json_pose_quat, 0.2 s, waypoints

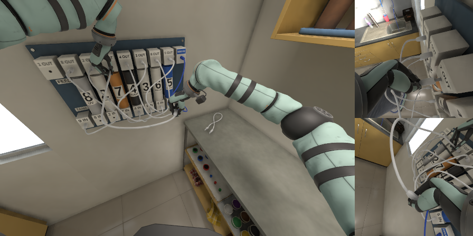R 482 39 1199, -1 0 -100, 23 97 0, 0, tips 10 36 102, 15 41 103, 5 37 53. L 559 312 1347, 53 3 -84, 67 -63 40, 0, tips 11 -31 105, 17 -42 105, 3 -40 106. Base. Head 4 38. Camera 95 7 1503, 77 5 -64, 7 -100 0
{"right": {"position": [0.482, 0.039, 1.199], "rotation": [0.007, -0.114, -0.993, -0.001], "gripper": 0.000, "thumb": [0.010, 0.036, 0.102], "index": [0.015, 0.041, 0.103], "middle": [0.005, 0.037, 0.053]}, "left": {"position": [0.559, 0.312, 1.347], "rotation": [0.107, 0.864, 0.419, 0.257], "gripper": 0.000, "thumb": [0.011, -0.031, 0.105], "index": [0.017, -0.042, 0.105], "middle": [0.003, -0.040, 0.106]}, "base": [0.000, 0.000, 0.000], "head": [0.069, 0.662]}

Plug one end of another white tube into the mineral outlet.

{"right": {"rotation": [0.007, -0.113, -0.994, -0.001], "thumb": [0.017, 0.057, 0.091], "index": [0.019, 0.022, 0.092]}, "left": {"position": [0.561, 0.312, 1.356], "rotation": [0.106, 0.870, 0.432, 0.212], "thumb": [0.013, -0.042, 0.102], "index": [0.017, -0.035, 0.103], "middle": [0.003, -0.038, 0.104]}}
